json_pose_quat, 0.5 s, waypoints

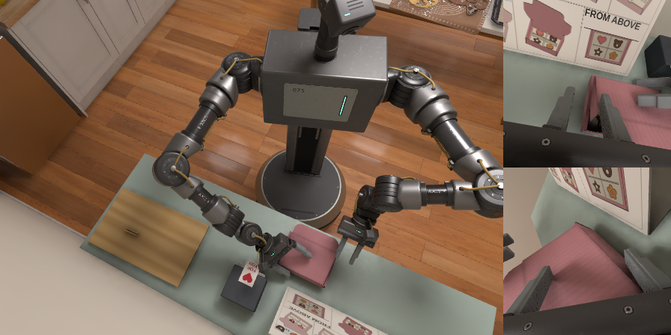R 584 -1 72, 25 80 -54, 55 -58 -60, 97. L 551 140 141, 72 -23 -66, -29 -96 2, 34. Base. Camera 768 -51 1181, -42 -13 -90, -16 98 -7
{"right": {"position": [0.584, -0.001, 0.072], "rotation": [0.412, -0.853, -0.206, -0.244], "gripper": 0.097}, "left": {"position": [0.551, 0.140, 0.141], "rotation": [0.069, 0.901, -0.131, 0.407], "gripper": 0.034}, "base": [0.000, 0.000, 0.000]}

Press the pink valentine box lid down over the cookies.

{"right": {"position": [0.583, 0.000, 0.072], "rotation": [0.411, -0.854, -0.207, -0.245]}, "left": {"position": [0.512, 0.082, 0.169], "rotation": [0.036, 0.959, -0.138, 0.243], "gripper": 0.058}}
